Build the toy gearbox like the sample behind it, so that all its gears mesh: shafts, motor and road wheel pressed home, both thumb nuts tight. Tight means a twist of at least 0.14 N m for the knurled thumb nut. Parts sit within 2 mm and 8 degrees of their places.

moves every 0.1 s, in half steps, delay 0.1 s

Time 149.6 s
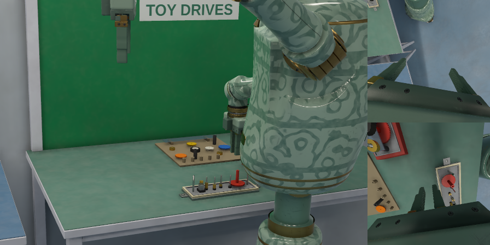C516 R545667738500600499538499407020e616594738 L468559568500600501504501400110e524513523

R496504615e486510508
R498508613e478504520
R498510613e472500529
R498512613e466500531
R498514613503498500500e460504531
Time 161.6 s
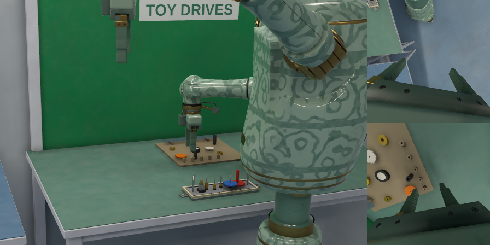C516 R506675770500600499518499402054e573610746 L468559568500600501504501400110e524513523

R466528566501512501500
R481528542
R492522518
R498512504
R500506500
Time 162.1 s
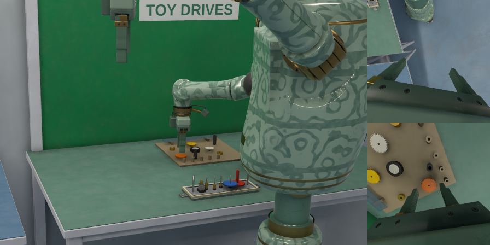C516 R500681781499600499513499401054e562610747 L468559568500600501504501400110e524513523

hold
hold
R501500499
hold
hold
hold
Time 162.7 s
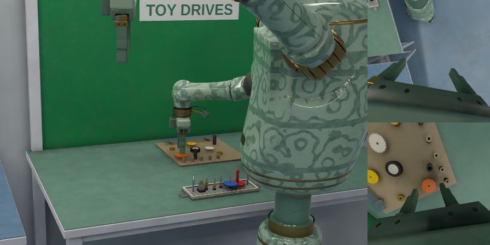C516 R500682780499600499513500401054e562610747 L468559568500600501504501400110e524513523

R501508499
R500516497
R500522497
R501524499
R500520500
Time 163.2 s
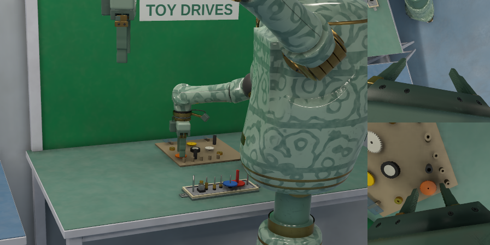C516 R500686780499600499513499401054e561611745 L468559568500600501504501400110e524513523

R500512500
hold
hold
R500498500500500500460
R500500500500500500460
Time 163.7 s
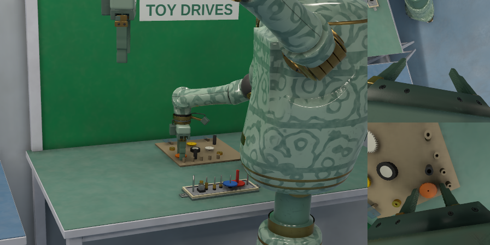C516 R500688780499600499513499401045e560611745 L468559568500600501504501400110e524513523

R500500500500500500460
R500500500500500500490
R500500500500500500490
R500500500500500500490
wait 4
R501488499
R503472494
R512456475
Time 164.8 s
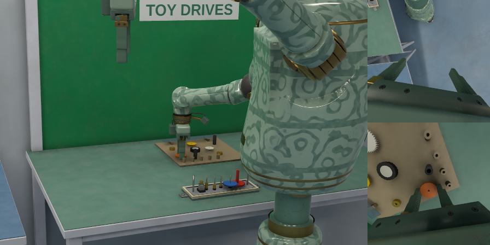C516 R500686780499600499513500401040e562611746 L468559568500600501504501400110e524513523

R522448450
R533452426
R539462410e570504485
R541472403e566506477
R542478401e560504477
